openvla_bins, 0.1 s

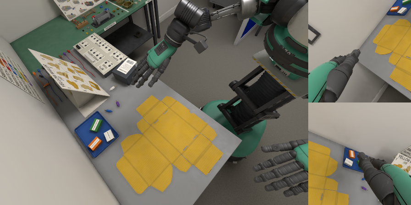R 27 -93 551, 12 48 87, -92 38 -9, 29, tips 59 102 75, 26 139 102, 5 152 104, -17 140 103, -39 120 89. L 347 148 391, 12 48 87, 92 -38 9, 28, tips 56 -104 74, 26 -141 101, 5 -153 102, -18 -145 97, -39 -121 88. Base. Camera 1559, -12 -48 -87

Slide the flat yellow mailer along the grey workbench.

128 130 136 128 127 126 78 128 128 128 128 128 128 128 128 128 128 128 128 128 127 128 126 130 137 128 128 128 74 128 128 128 128 128 128 128 128 128 128 128 128 128 128 128 128 128 128
